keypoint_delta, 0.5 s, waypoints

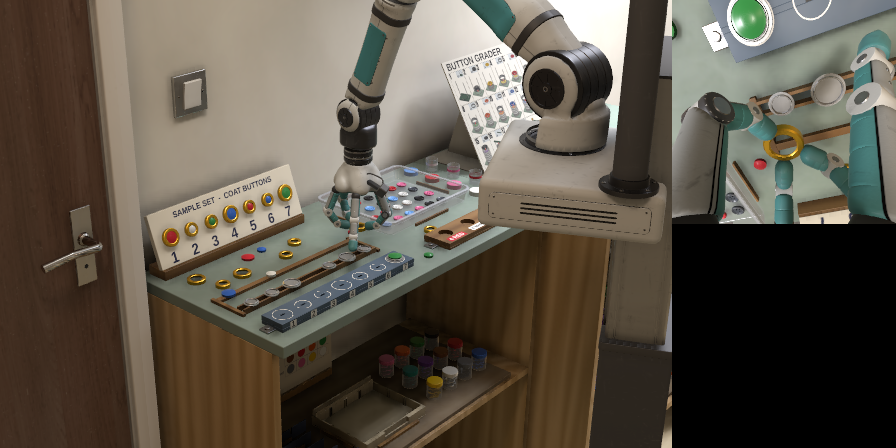R 39 898 2040, 0 100 1, -91 -1 41, 32, tips 0 -24 132, 98 -31 141, 14 19 132, -14 20 133, -95 -31 142. Base. Camera 955, 0 40 92, 100 1 0

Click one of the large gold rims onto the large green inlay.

R571512428488500535514500463t500503497i503499497m499497499r502498498l502501500 B500500500
